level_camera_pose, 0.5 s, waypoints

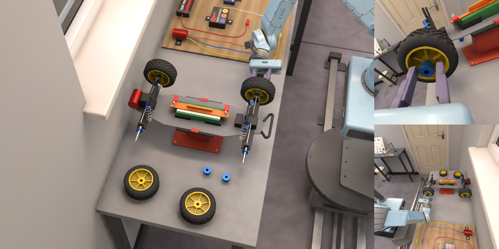R 200 1177 946, -24 0 -97, -94 23 24, 33. Base. Camera 1301, -1 83 55, 100 2 0
R550794486476500403406523524033 B500500500

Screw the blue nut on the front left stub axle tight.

R551790486476500403436425516033
